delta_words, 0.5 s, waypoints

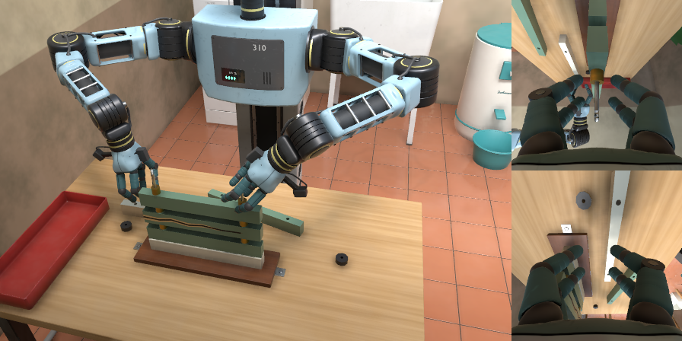R -302 716 890, 20 98 -5, 26 -1 97, 36, tips 19 -26 130, 19 26 131, -19 26 131, -19 -26 131. L -61 620 749, -64 74 18, -26 0 -96, 37, tips 19 27 131, 19 -26 131, -19 -26 131, -19 26 131. Base. Camera 839, -2 60 80, 100 4 0

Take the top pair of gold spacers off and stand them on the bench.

R left 1 up 104 near 75 tipnear 8 tipright 27 open 1t500500501i500501500m500501500r500500500 L right 0 tipaway 0 close 1t500501500i500500500m500499500r500500500 B500500500
